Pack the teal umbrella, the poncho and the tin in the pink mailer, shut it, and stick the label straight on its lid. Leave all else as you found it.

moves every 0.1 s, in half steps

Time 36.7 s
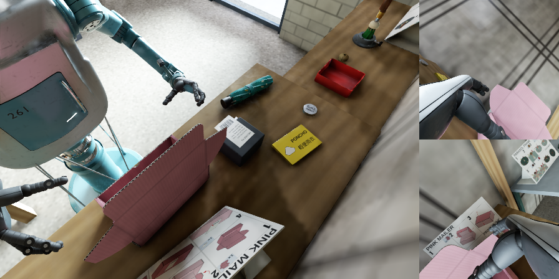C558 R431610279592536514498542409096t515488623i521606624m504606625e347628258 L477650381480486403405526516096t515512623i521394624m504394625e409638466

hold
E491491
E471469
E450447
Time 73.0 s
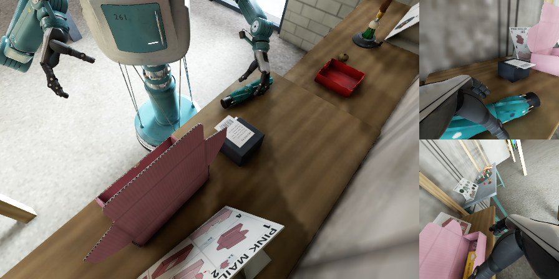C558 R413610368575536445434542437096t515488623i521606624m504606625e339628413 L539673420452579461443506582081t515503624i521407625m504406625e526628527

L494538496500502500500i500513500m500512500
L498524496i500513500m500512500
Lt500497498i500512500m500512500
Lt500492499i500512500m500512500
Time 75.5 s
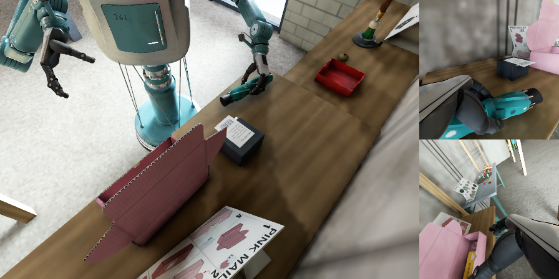C558 R413610368575536445434542437096t515488623i521606624m504606625e339628413 L539673419452579462443506582039t515484624i521429625m504430625e527629527

L463446452498502498500
L448454431496504498500
L441460420496504498500
L437462416496504498500
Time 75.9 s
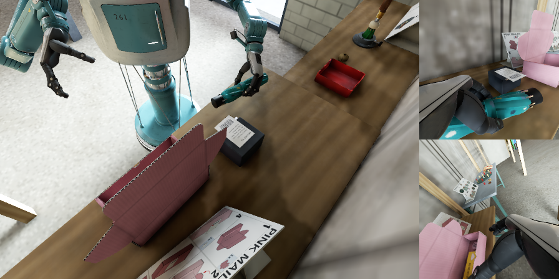C558 R413610368575536445434542437096t515488623i521606624m504606625e339628413 L529663406452579461445508583039t515484625i521429625m504430625e530637517

L435462414496504498500
L435464414496504498500
L435464416496504498500e500550392
L435464416496502498500e493544387
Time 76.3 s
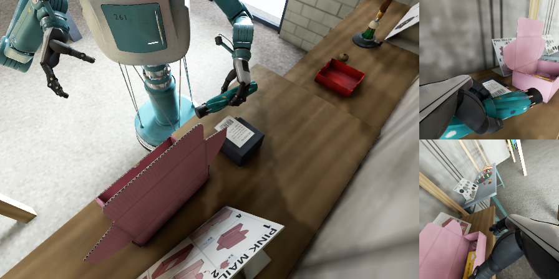C558 R413610368575536445434542437096t515488623i521606624m504606625e339628413 L515656389452579461448511585039t515484625i521429625m504430625e532648496

L435466414496502498500e489536383
L435470414496500498500e479530383
L433472414496498498500e467526386
L431476414494496498500e454520389
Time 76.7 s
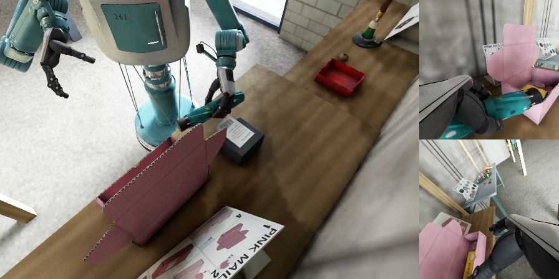C558 R413610368575536445434542437096t515488623i521606624m504606625e339628413 L501650370454579459448514584039t515484625i521429625m504430625e527655471

L431480414494494498500
L431484414496492498500
L431486414496490498500
L429490416496488498500
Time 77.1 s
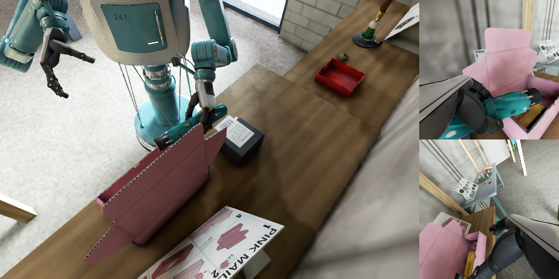C558 R413610368575536445434542437096t515488623i521606624m504606625e339628413 L486647352458578454443517581039t515484625i521429625m504430625e514656450

L427494416496486498500e449480419
L427498414496484498500e475464416
L429500414496484500500e481454415
L429500414496484500500e475446414
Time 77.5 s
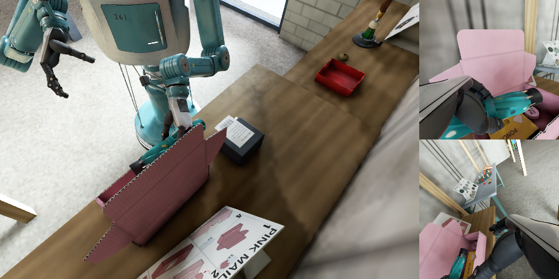C558 R413610368575536445434542437096t515488623i521606624m504606625e339628413 L471646334465578448435520574039t515484625i521429625m504430625e505650432

L431500418496484498500e467442418
L444500431496486498500e458450437
L459500449496490500500e454466459
L478500473498494502500
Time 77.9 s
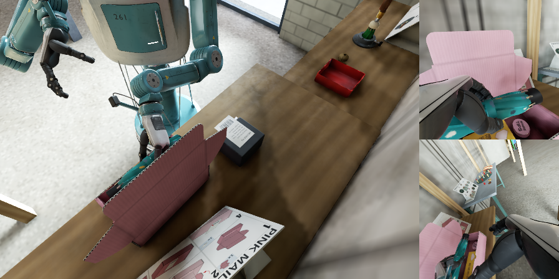C558 R413610368575536445434542437096t515488623i521606624m504606625e339628413 L459646319472577443429523566039t515484625i521429625m504430625e496639419

hold
Li500517496m500510497
hold
hold
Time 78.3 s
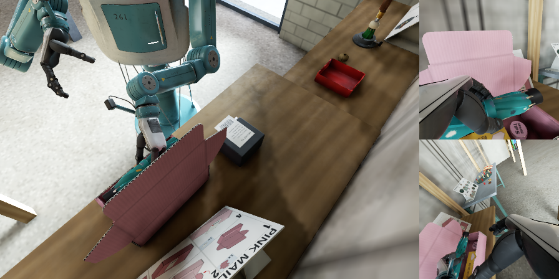C558 R413610368575536445434542437096t515488623i521606624m504606625e339628413 L458646318472576442428523565039t515484625i522429626m504430625e495639418

hold
L508520492
L517542485
L521556483
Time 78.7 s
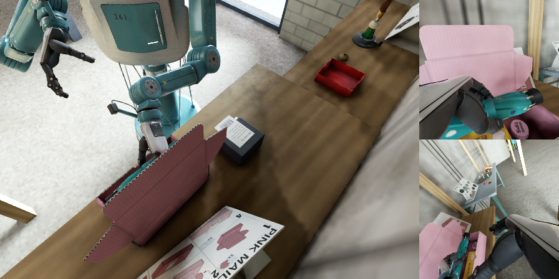C558 R413610368575536445434542437096t515488623i521606624m504606625e339628413 L460650316472577442428522565039t515484625i522429626m504430626e495639419

L519560485
L513566491
L506566496
L502554500e498508506
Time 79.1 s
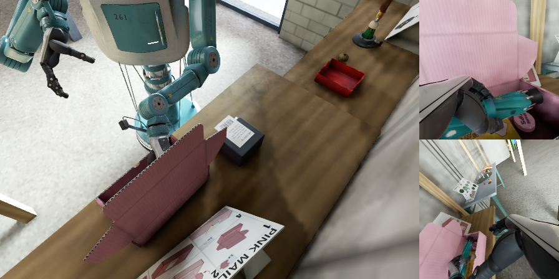C558 R413610368575536445434542437096t515488623i521606624m504606625e339628413 L463664314472577442428522565039t515484625i522429626m504430626e495642421

L500542502t504473493i499517495e500504504
L500534502
L500528502
L500516500
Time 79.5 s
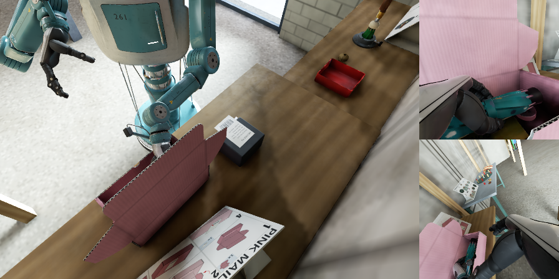C558 R413610368575536445434542437096t515488623i521606624m504606625e339628413 L463672314472576442428523565039t516484624i522429626m504430625e494643422

L500504500
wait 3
Lt502479496i499513497m500507498
Lt501493499i500504499m500503499
L500496500t500501500i500499500m500499500
L500492500t500501500i500499500
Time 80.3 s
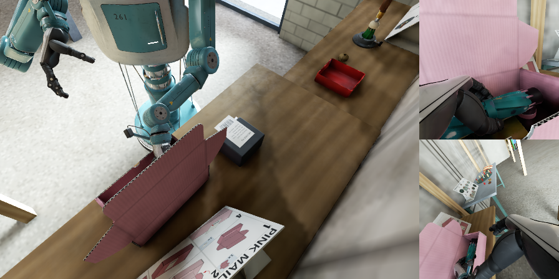C558 R413610368575536445434542437096t515488623i521606624m504606625e339628413 L463673314472577442428522565042t516486624i522429626m504430626e494643422

L500472500t500501500i500498500m500498500
L500450502t500501500i500497500m500497500
L499430510t500504500i500493500m500493500
L499422520t500505500i500491500m500490500
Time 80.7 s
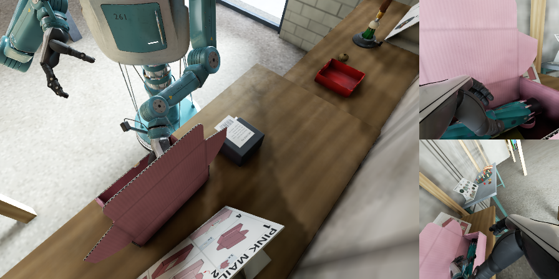C558 R413610368575536445434542437096t515488623i521606624m504606625e339628413 L462663315471576442428523565048t515488624i522425626m504426626e496642421

L502418536t500502500e524500501
L509422553t500499500e542498502
L522438569e557504515
L535456582e554518533
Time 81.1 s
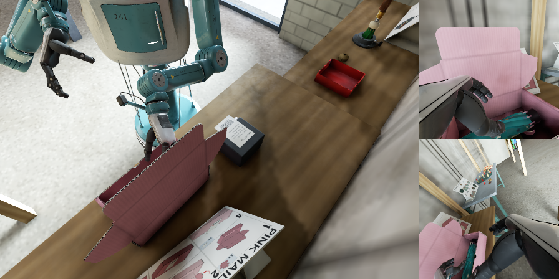C558 R413610368575536445434542437096t515488623i521606624m504606625e339628413 L465647325472576442428523565057t515490624i522418626m504418626e504642423

L543470587i499500500e553524545
L547474589
L549476589
L549478585
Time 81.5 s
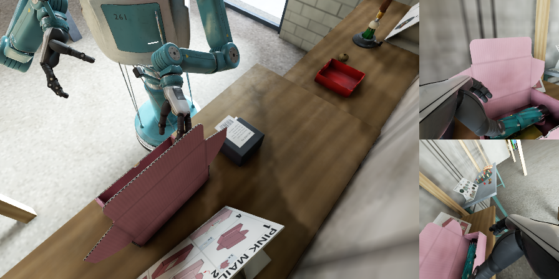C558 R413610368575536445434542437096t515488623i521606624m504606625e339628413 L474641343471576442428523565056t515489624i521418626m504418626e515647433

L540482568
L529488552502500498500e535500526
L516494527
hold
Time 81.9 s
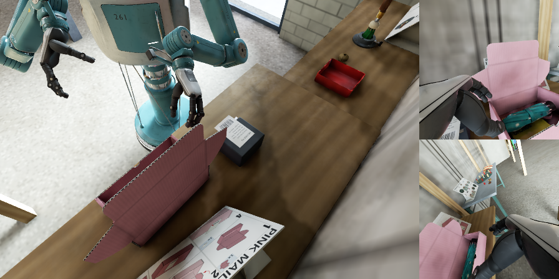C558 R413610368575536445434542437096t515488623i521606624m504606625e339628413 L481637355472577442428523566056t515489624i521418626m504418626e522648439

L500500500
hold
hold
B501498502
B503492509
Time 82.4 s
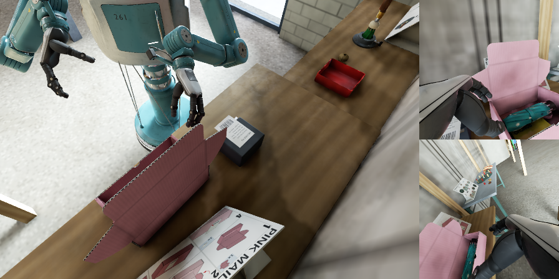C558 R413610368575536445434542437096t515488623i521606624m504606625e339628413 L481637355472577442428523565056t515489624i521418626m504418626e522648439

B506483518
B510475527
B513467535
B516460544
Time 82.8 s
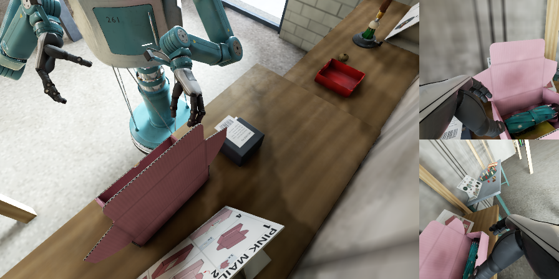C558 R412610362579536451439541432096t515488623i521606624m504606625e335628401 L481637354476577440423523560056t515489624i521418626m504418626e516648442

B519453551
B521448557
B523444562
B525440566
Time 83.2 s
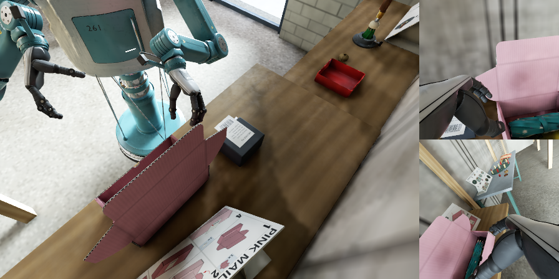C558 R413610350586536465452542423096t515488623i521606624m504606625e330628375 L482637354487577437414523546056t515489624i521418626m504418626e501648446

B526438569
B527437570
B527437570
B527438569
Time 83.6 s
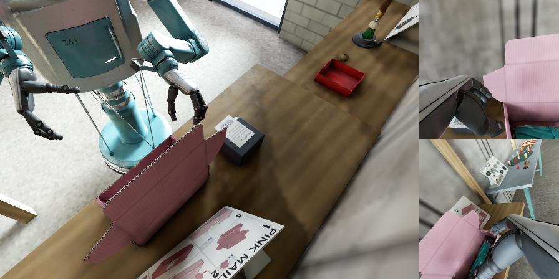C558 R416610335592536484469542414096t515488623i521606624m504606625e330628343 L483637354500577436406523527056t515489624i521418626m504418626e483648448

B526440567
B524443563
B522447558
B519452553
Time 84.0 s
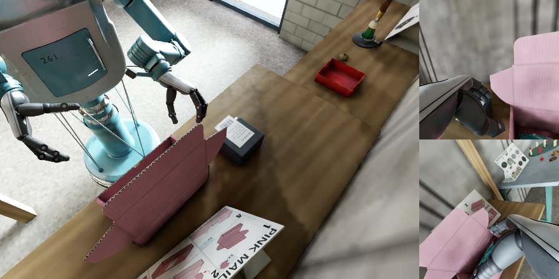C558 R422610323593536502486542410096t515488623i521606624m504606625e336628313 L484637354513577437403523508056t515489624i521418626m504418626e466648446

B517458546
B514466538
B510473529
B507481521
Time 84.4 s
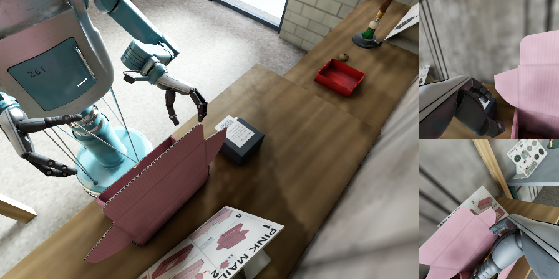C558 R427610315592536514497542409096t515488623i521606624m504606625e343628296 L485638354520577439403523496056t515489624i521418626m504418626e456648443

B504490512
hold
hold
hold
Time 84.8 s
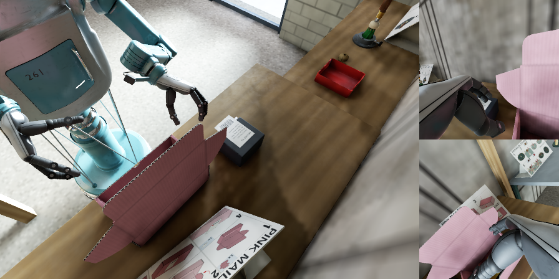C558 R429610315592536516499542409096t515488623i521606624m504606625e345628293 L486638354522577440403523494056t515489624i521418626m504418626e454648443

hold
hold
hold
R504504470494490500500t500502501i500498501m500498500 L514490498498508504500t500497500i500502500m500503500
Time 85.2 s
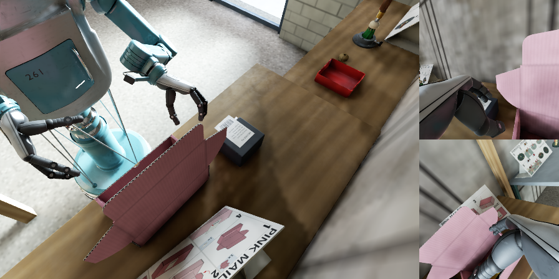C558 R429610315592536516499542409096t515488623i521606624m504606625e345628293 L486638354522577440403523494056t515489624i521418626m504418626e454648443

R509508440489480502500t500507501i500493501m500492500 L533480495495518507500t500492500i500507500m500508500
R510510414484474503500t500511501i500489501m500488500 L547470493495524510500i500508500m500508500
R513510404481470503500t500512501i500487500m500488500 L553466494494528511500t500493499i500504499m500502499
R513510402480466501500t500512500i500489500m500488500 L556462491494530511500t499500500i500502500m500502500
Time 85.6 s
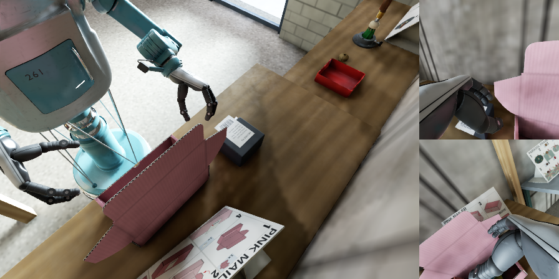C558 R431612300587541527514532406081t515499624i521594626m504595625e328625289 L494632352506576435402516509042t515482624i521425625m504425626e460642446

R513510402480466501500t500512500i500489500m500488500e436462484 L556464491494532511500t500497500i500504500m500505500
R512512407480468501500t500511500i500488500m500488500 L553466491492532512500t500497500m500505500
R513512414480468501500t500512500i500489500m500488500 L549472489492530512500t500496500
R514514424480466501500t500511500i500488500m500488500 L544478486494530511500t500495499i500504499m500502499
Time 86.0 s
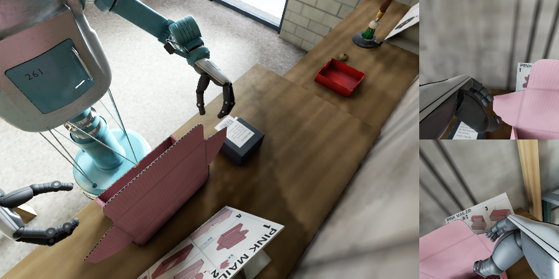C558 R433615281578547542537520409052t515512625i521579625m504580625e319618286 L504625350485572433405509531035t515479624i521429625m504429625e467634448

R516516430482468500500t500510500i500495500m500493500 L538484483494530511500t501486497i500510497m500506498
R514516437482468500500t500503500i500494500m500495500 L532490482494530511500t500500501i500501500m500501500
R515516444480468501500t500503500m500497500 L528494481494532511500t500494499i500504500m500502500
R516518449480468501500t500502499m500499499 L526498478494532511500t499506501i500494501m500497501
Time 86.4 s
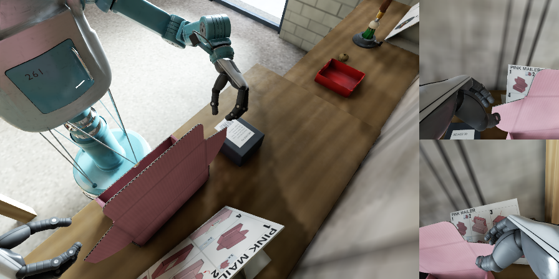C558 R436618269566554552558509419036t515520625i521571626m504572625e324615284 L510622346464567436414503551025t515473624i521433625m504432625e472628443

R516518452481468503500t501515497i500491498m500495499 L522500476494530511500t500504501i500496501
R514516458483472502500t500502500i500498500m500499500 L517502480495524510500
R512510468487478501500t501509498i500494498m500496499 L512502484497518505500
R507506483492488499500t499494502i500505501m500501501 L506500492497510503500
